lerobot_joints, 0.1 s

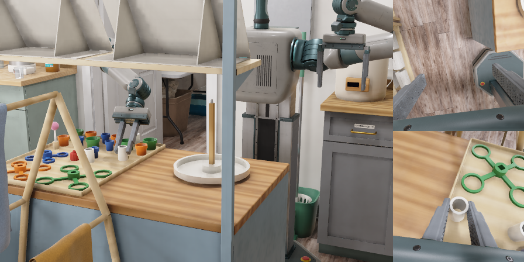R joints 95 59 -114 120 -145 50 76, 677 -291 66, 70 13 -70, 18 -98 0, 33. L joints 123 71 -93 121 -65 108 -127, 427 400 304, 0 0 -100, 0 -100 0, 128. Torso joints 718. Base. Camera 2226 708 618, -88 -41 -26, -42 91 0
{"right_j1.pos": 94.9, "right_j2.pos": 58.9, "right_j3.pos": -114.1, "right_j4.pos": 120.4, "right_j5.pos": -144.8, "right_j6.pos": 50.2, "right_j7.pos": 75.9, "right_grip.pos": 25, "left_j1.pos": 123.4, "left_j2.pos": 71.3, "left_j3.pos": -93.1, "left_j4.pos": 120.9, "left_j5.pos": -65.4, "left_j6.pos": 108.4, "left_j7.pos": -126.6, "left_grip.pos": 100, "t1.pos": 718.2, "forward.pos": 0.0, "left.pos": 0.0, "turn_left.pos": 0.0}

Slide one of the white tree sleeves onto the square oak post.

{"right_j1.pos": 99.5, "right_j2.pos": 56.7, "right_j3.pos": -113.1, "right_j4.pos": 124.0, "right_j5.pos": -138.9, "right_j6.pos": 51.8, "right_j7.pos": 72.4, "right_grip.pos": 0, "left_j1.pos": 123.0, "left_j2.pos": 71.6, "left_j3.pos": -93.3, "left_j4.pos": 121.3, "left_j5.pos": -65.8, "left_j6.pos": 108.0, "left_j7.pos": -126.6, "left_grip.pos": 100, "t1.pos": 722.5, "forward.pos": 0.1, "left.pos": 0.0, "turn_left.pos": 0.0}
